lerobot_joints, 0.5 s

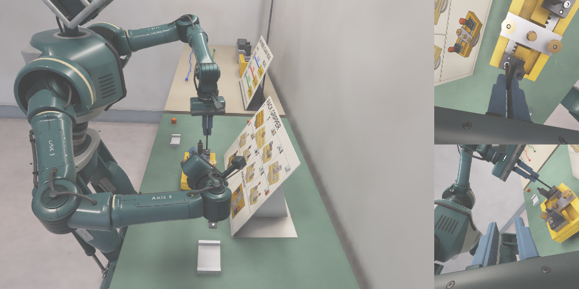R joints 39 63 -39 83 -26 94 -45, 408 -265 242, -23 97 -9, 70 10 -71, 23. L joints 104 11 -107 93 -77 77 -2, 431 -6 168, 1 2 -100, -99 -16 -2, 4. Torso joints 421. Base. Camera 435 -957 705, 3 85 -53, 100 -1 5
{"right_j1.pos": 39.0, "right_j2.pos": 63.0, "right_j3.pos": -39.4, "right_j4.pos": 82.6, "right_j5.pos": -26.3, "right_j6.pos": 93.5, "right_j7.pos": -44.7, "right_grip.pos": 21, "left_j1.pos": 104.3, "left_j2.pos": 11.5, "left_j3.pos": -106.9, "left_j4.pos": 93.5, "left_j5.pos": -77.5, "left_j6.pos": 76.5, "left_j7.pos": -2.5, "left_grip.pos": 4, "t1.pos": 421.1, "forward.pos": 0.0, "left.pos": 0.0, "turn_left.pos": 0.0}

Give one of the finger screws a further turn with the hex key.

{"right_j1.pos": 39.1, "right_j2.pos": 62.9, "right_j3.pos": -39.4, "right_j4.pos": 82.5, "right_j5.pos": -26.3, "right_j6.pos": 93.6, "right_j7.pos": -44.6, "right_grip.pos": 21, "left_j1.pos": 102.4, "left_j2.pos": 11.7, "left_j3.pos": -105.0, "left_j4.pos": 93.0, "left_j5.pos": -78.9, "left_j6.pos": 78.1, "left_j7.pos": -28.2, "left_grip.pos": 0, "t1.pos": 420.9, "forward.pos": 0.0, "left.pos": 0.0, "turn_left.pos": 0.0}
